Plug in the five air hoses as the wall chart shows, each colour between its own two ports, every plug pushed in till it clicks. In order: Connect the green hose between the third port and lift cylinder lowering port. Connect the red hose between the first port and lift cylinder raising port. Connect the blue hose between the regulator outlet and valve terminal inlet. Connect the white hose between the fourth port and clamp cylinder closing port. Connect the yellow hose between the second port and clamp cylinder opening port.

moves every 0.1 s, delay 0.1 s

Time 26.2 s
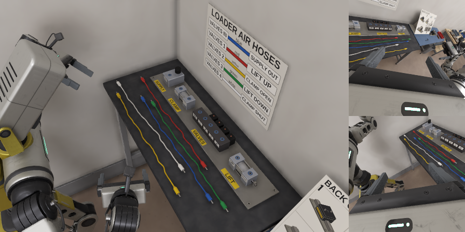C547 R460699381483547587599506516110e447732298 L422675459584546471485468406110e368704522

hold
R500503500 L500503500
R500510500e500510500 L500510500e500510500
R500517500e501518500 L500518500e501518500
R500522500e500522500 L500522500e500522500
R500522500e499521500 L500521500e499521500
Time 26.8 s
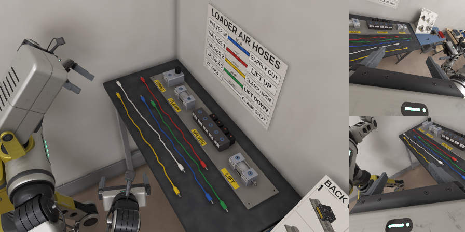C547 R460704381483547587599506516110e447736298 L422681459584546471485468406110e367709522

R500518500e501518499 L500518500e501518500
R500510500e502510499 L500510500
hold
hold
hold
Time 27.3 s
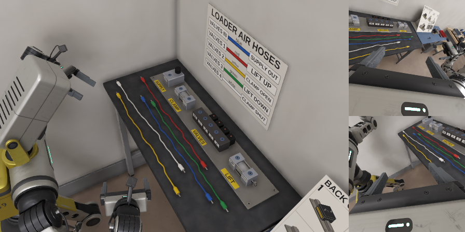C547 R460711381483547587599506516110e447744297 L422687459584546471485468406110e368716522

hold
hold
B501500497
B504500488
B507500476
B510500464
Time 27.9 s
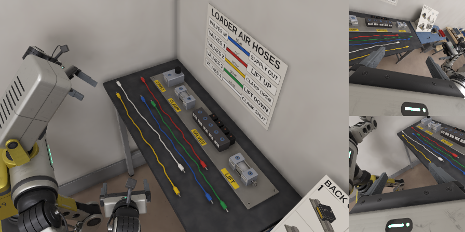C547 R461711379486547587599506513110e446744297 L425687458583546469483468407110e370716522

B514499453
R500500499 L501500499 B517499444
B519499436
B520499430
L500500500 B521498426
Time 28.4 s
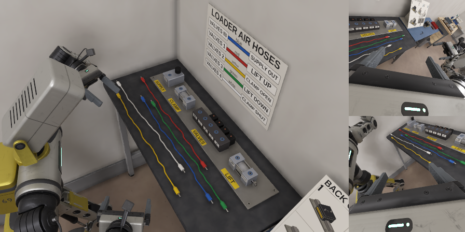C547 R464711364504547588600506493110e435744287 L445687448575546453464468412110e402716523

B522498424
B522498423
B522499425
B521499429
R500500500 B519499435
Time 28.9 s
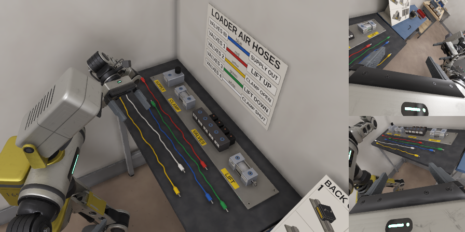C547 R464711342528547583593506465110e413744277 L470687428558546433441468426110e449716512

B517499442
B514499450
B511499460
L499500501 B508500472
R500500501 B505500485
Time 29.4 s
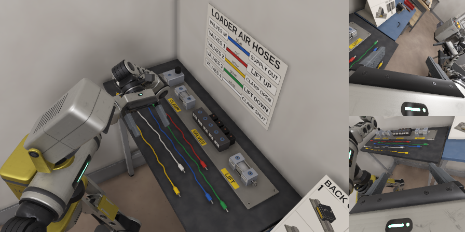C547 R460711327544547576585506448110e397744273 L482687411545546423428468439110e480716496

L500500502 B502500497
B500500508
R500500500 B499500519
B500500530
R501500501 B500500541
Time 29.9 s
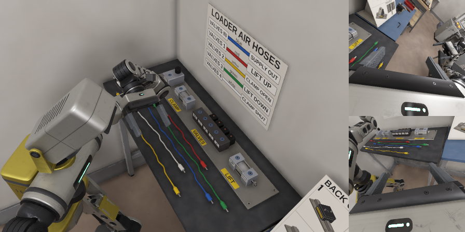C547 R462711329542547577586506449110e398744273 L482687414546546424429468437110e481716496

B500500551
B500500559
L499500501 B500500566
B500500571
B500500575
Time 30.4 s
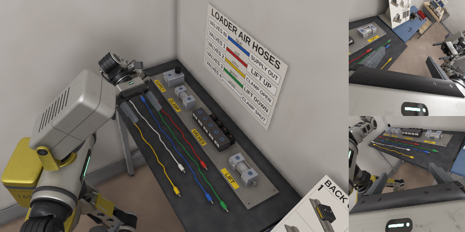C547 R475711344524547585595506469110e422743275 L476687431562546436444468423110e459716510

B500500577
B500500578
B500500576
B500500573
B500500569
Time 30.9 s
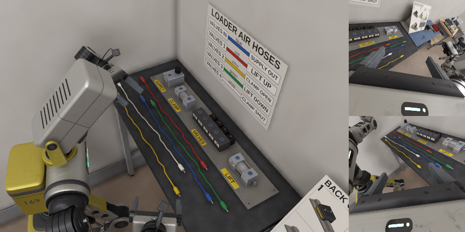C547 R486711367499547588600506498110e456743286 L463687451577546457469468411110e423716522

B500500563
B500500556
B500500547
B500500537
L501500500 B500500526
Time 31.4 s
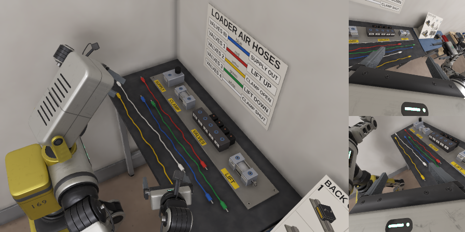C547 R490711386480547586598506519110e479743301 L449687463585546474489468406110e394716524

B500500515
R500500499 L501500499
hold
hold
hold
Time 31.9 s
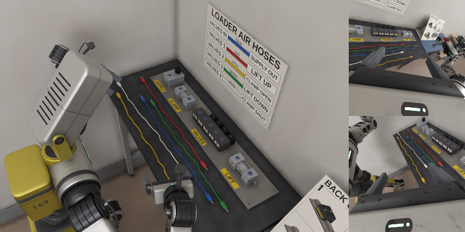C547 R490711389477547585597506523110e484744306 L447687465586546477492468406110e387716523

R503503500498500499490 L502505503502502502491
R506507500495499498481 L504510507504504505481
R510512501491498497500 L506517512507506508500
R514515502488498495490 L507523516510508510491
R516517502487498494500 L509526518511509511500
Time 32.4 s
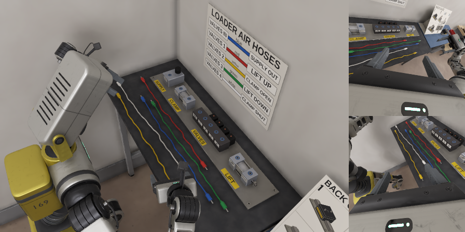C547 R494715390477556580597505524081e485740304 L449692468580555475488475404082e388718523

R517518501486498494491 L509527518511510512490e491502500
R517518500486498494500 L508526519511510512500e490499501
R518518500486498494490 L508525519511509511491e493496501
R518519501485498494500 L509526519511509511500e495492501
R518518501485498494491 L508526520511510512491e499491501
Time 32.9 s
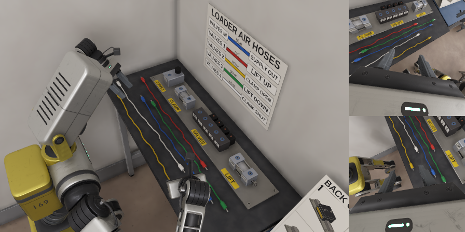C547 R503725390482577561596501528062e492729305 L454707479560576476474490404063e385720523

R517517501485498494500e515492515 L508525521511510512500e501492502
R518517500486498494490e513489513 L508525520511509511490e503490501
R518518500486498494500e512490513 L508525520511509511500e504489501
R518518500485498494490e512490514 L508524520511510511491e507489501
R518517500485498494500e512490515 L508524520511510512500e509489500
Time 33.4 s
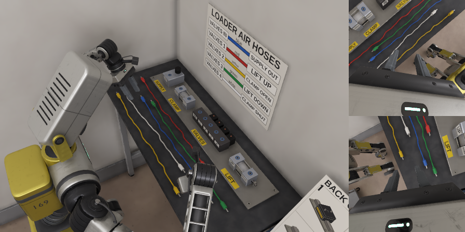C547 R513734391489593536595499532033e500725313 L458721490537591484457502410035e385715523

R518516500486498494495e511491515 L508525520511509512493e511489499
R518516500486497494500e510491515 L509524521512509511500e512489500
R518516500486498494497e510491516 L508524521512510511497e512489498
R518516501486498494500e509491516 L508523521511510511500e514489500
R518516500486498494500e509490517 L508523521511509512500e515489499
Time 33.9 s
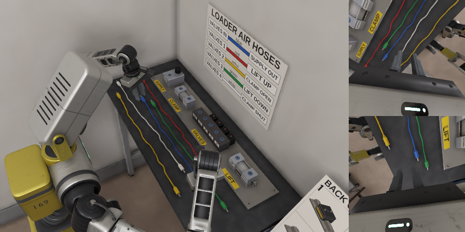C547 R523743391499600510593498537025e506720322 L462734501514599499439508421025e391709523

R518516500485497494500e508489516 L509523521511510512500e516488496
R518515500485497494500e508491518 L509523521511510511500e518492497
R519514500486498493500e507491518 L509523521511510511500e518492496
R518515500486498493500e506491518 L509523522511510511500e521495494
R518515500486498494500e506490520 L509521522512509511500e520497494
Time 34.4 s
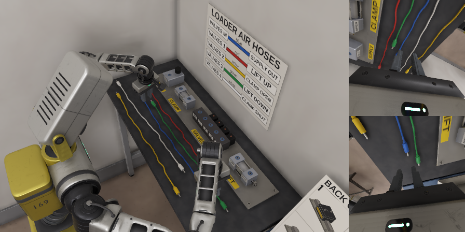C547 R533752391511598482591498542025e510714331 L467747513493598519424507435025e401704522

R518514501486497494500e506491521 L509522521511509511500e523495493
R517513501487497495500e505492522 L509521521511510511500e523496492
R515511500488498495500e504492521 L509520520511510511500
R512509500491499496500e503491517 L507515515508507508500
R509506500494499497500e502493512 L504510510505505505500
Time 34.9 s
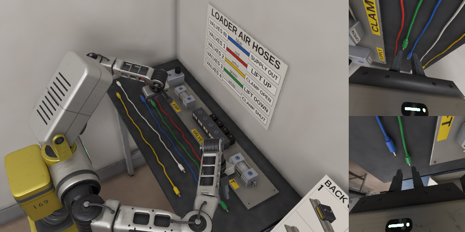C547 R542759391521589459589500546025e513710343 L472758524478589541413501451025e413702518

R504503500497499498500 L502505505
R501500500 L501502502501501501500
L500500500501500500500
R500500500 L500500499
hold
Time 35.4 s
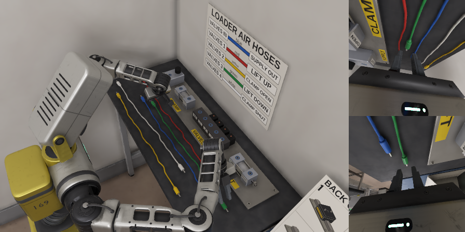C547 R544760391523587456589500547025e513708346 L473760526477586545411500454025e415704517

R500502500 L500501500500500500495
R500507501e500499501 L500506500
R499513501e501496503 L500513500
R499519501e501496504 L500519501
R499521501e501498504 L499521501
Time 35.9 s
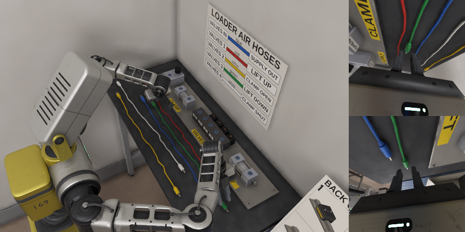C547 R543764391523587456589500546025e513707346 L473764526477586545411500454020e416705517

R500516501 L499516500
R500510500 L500510500
R500505500 L500505500499500499500
hold
hold
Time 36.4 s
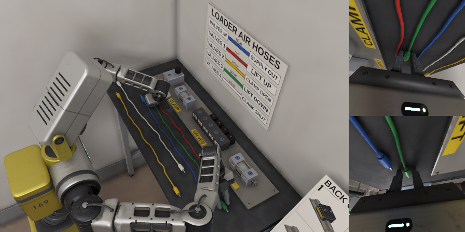C547 R543770392523587456589500546025e513707348 L472770526477587544411500454020e416708517

R500501500500500500475 L500501500500500501480
hold
hold
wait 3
R500494500501501500500 L501494499500499499500
R500485500502501500500 L501485497499498497500
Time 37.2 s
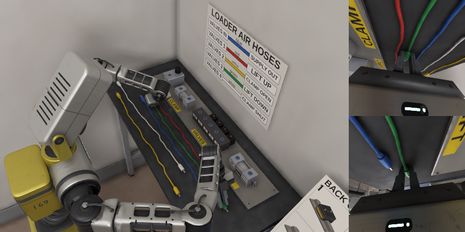C547 R543770392523587456589500546013e513707348 L472770526477587544411500454014e416708517

R500475500505503500500 L503475494498496494500
R500470500508504499500 L504471492497494492500
R501472499511506499500 L505471490497492490500
R502475497513507499500 L506475488496490488500
R502478496514508499500 L507478487496490486500
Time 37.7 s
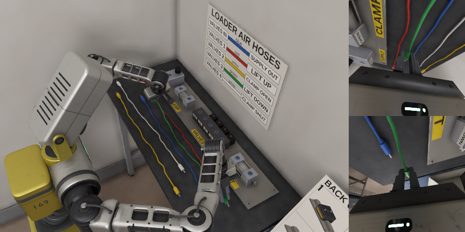C547 R543758391522591465591494540013e512703341 L474758523484591539416509446014e413703518

R502479496514508499500 L507479488495490486500
R503479497514508498500 L507479488495489486500
R503479497514508498500 L507479487495489486500
R502480496514508499500 L508480487495489486500
R502482496515507499500 L508482487495489485500
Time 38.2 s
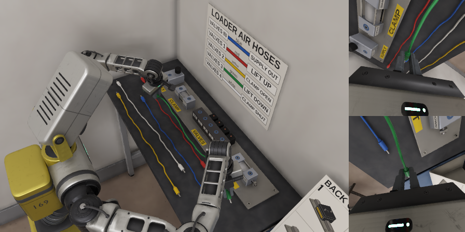C547 R545746390521597487596483523013e509700329 L478746516502595530434523429014e408700520

R503485497515508499500 L508485486496490485500
R503487497514508499500 L509487485496490486500
R503488496514508499500 L510488485495489486500
R503489496514508498500 L509489485495489486500
R503489496515508498500 L509489485495490486500
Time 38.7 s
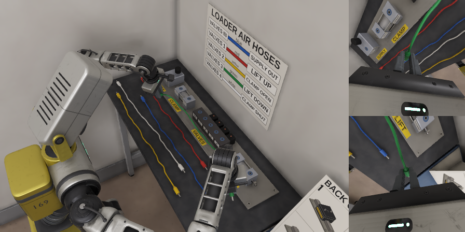C547 R546738388522597511597477503013e505700318 L483738508523594524457532415014e404700521

R504489497515507499500 L509489486495490486500
R504489497514507499500 L510489486496489485500
R505489497514508498500 L511489485496489485500
R507491499515508498500 L515492484495490486500
R510494502515508499500 L519495484495490486500
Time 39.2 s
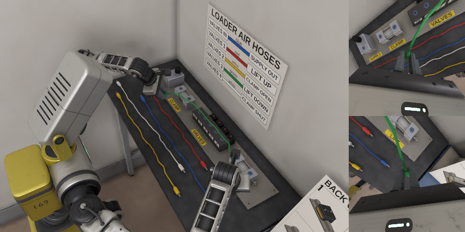C547 R548732386529590533595476482013e498702308 L488731500543587523485533407014e403701521

R513497504514508499500 L523496484496490486500
R514497506514508498500 L525497484496490485500
R514498507515508498500 L526498484495489485500
R514499508515508498500 L528499483495489485500e521504492
R515501513515508499500 L531501482496489486500e526505489
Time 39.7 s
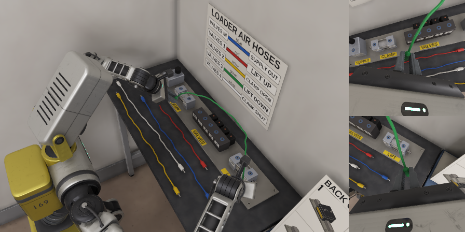C547 R555729388537577551591482462013e495705303 L501729491561575526512525404014e411703519

R515503518514508499500 L533503482496490486500e529509486
R515505523514508498500 L536505482495490485500e531511484
R514505525514508498500e507504508 L538505481495489485500
R514506526514507498500 L537506480496490486500
R514507526513506498500 L536508481497491487500
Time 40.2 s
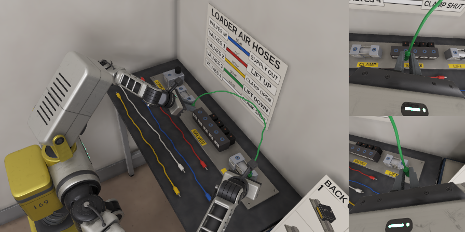C547 R563731399547561564583493445013e496707305 L520731482573560534536510407014e427708511

R512514525509505499500 L533514484497493490500
R511519524506503499500 L530519486498496494500
R509523523 L527523489
R509524521501501500500 L524524490
R507520517 L518521492e512502485
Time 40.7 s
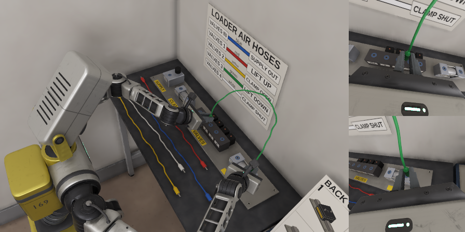C547 R569740412553550569579500439013e502712313 L537739473577550540547499411014e440715498

R504513511 L512514495e509494490
R502506505 L506506498
hold
hold
hold
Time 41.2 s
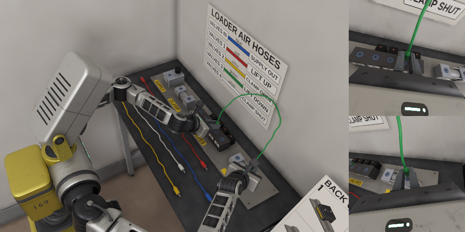C547 R572746418554550568578500438013e505715319 L543746471577550540546500411014e444715493

R498503502 L500503500501500499500
R497506503 L500506499e501498499
R498508503 L500509499500500499500e502494499
R499508501e500500501 L501509500e502496499
R500511500 L500510500
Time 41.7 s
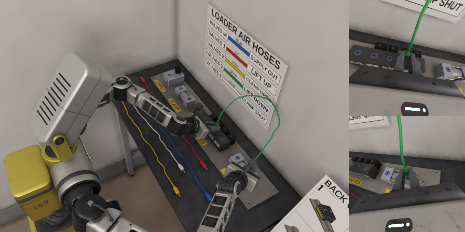C547 R571749419554550568578500438013e505716319 L543749470578548540546500411014e444714493

R500511500 L500512500
R500514500 L500515500500500501500
R500518500 L501518501
R501519500498500502500 L501518501499500503500
R501520500 L501520501
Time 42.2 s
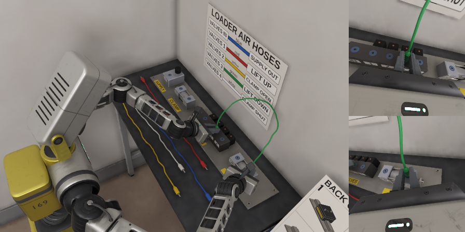C547 R571752419555547569578500438013e505717319 L543752470578547541546500411014e445716492

R501520500 L501520501
R501516500 L501515500
R500509500 L501510501
R500504500498500502500 L501505500499500502500
R500500500499500501500 L500501500
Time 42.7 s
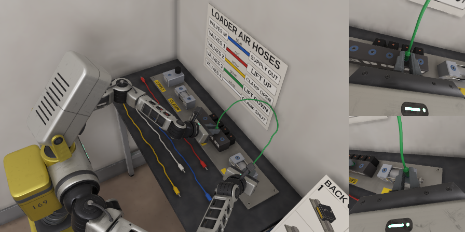C547 R571753419554549569579500438013e505718320 L543753470578548541546500411014e445717492

R500498500 L500499500
R500497500 L500498500
hold
hold
R500497500500500499511 L500498500500500499510
hold
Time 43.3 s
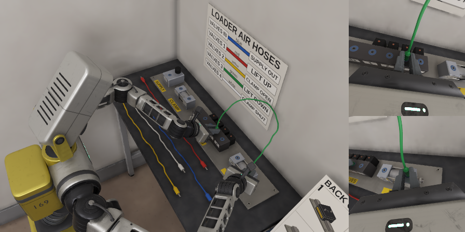C547 R571753419554550568579500438013e505718319 L543753470577549540546500411014e444716492

R500497499501500500500
hold
hold
R499501499
R497501497 L497499499
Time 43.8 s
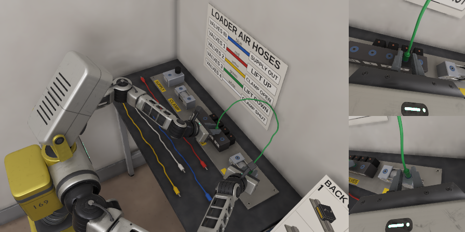C547 R571752419554549569579500438024e505717319 L543752470578548540546499411024e444716492

R494496493 L491494496
R488488487498499500500 L483487494501501501500
R483481481496498500500 L474481495501502504500
R479476481494497500500 L466477501502505507500e484477522
R478475484490495501500e492482485 L461475509503508511500e475474528
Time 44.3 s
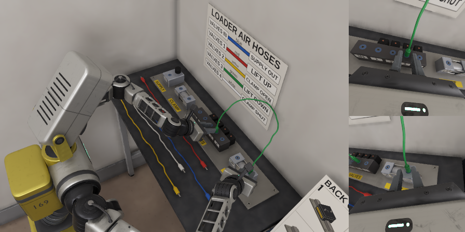C547 R566747413553551568579498439024e502714313 L536747468577550540545501411024e442713496

R478476487486492502500e497488495 L460476517504509514500e471474529
R478477489485491502500e498485495 L460477520505510515500
R479484493485491502500 L463482524505511515500
R482489500485492502500 L466489530505511515500
R485497508485492502500 L471496536504511516500
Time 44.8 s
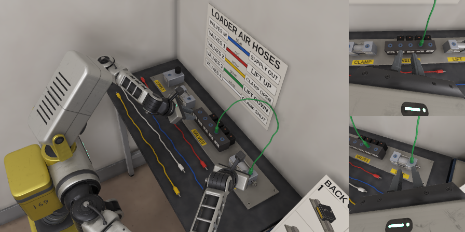C547 R554735406544567560587487452024e499706309 L515735477570564531527517405024e426700511

R488501513485492502500 L475501540504511516500
R489503515485492502500 L476503542505511515500
R489504516485492502500 L475504543505511515500
R489504515485492501500 L475504543505510515500
R489504515485492501500 L476504542505511515500
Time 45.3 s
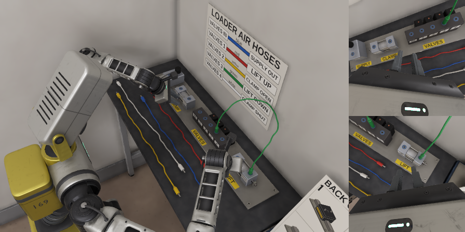C547 R547735412533583544593479471024e506702321 L500735498555580525500530404024e407697520

R489503514485492501500 L476503542505511515500
R488503514485492502500e508487531 L475503543505511515500
R488503514485493502500 L475503543505511515500e486496502
R489502515485493501500 L475503543505511515500e489495501
R490503514486492501500 L475502543505510515500
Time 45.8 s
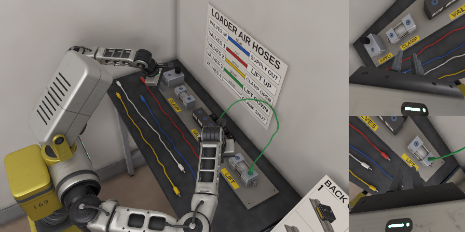C547 R541737420525594523597476491024e511697338 L487737521535591523472534410024e397696522

R490503514486492502500 L475503543505510515500
R489506513485492502500 L477505540505511515500
R490509512485492501500 L479510537505511515500
R492514511485492501500 L481515532505511515500
R493518510486492501500 L483518528505511515500
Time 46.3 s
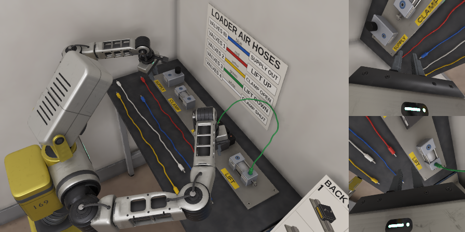C547 R535739427521598500597479513024e512693357 L473740544514596526446529421024e395696522

R493521509486492501500 L485520527505511515500
R493521508485492502500 L485521526505511515500
R493521509485492502500 L485521526506511515500
R493520509486492501500 L485520527506511514500
R493520509486492501500 L485520526505510514500
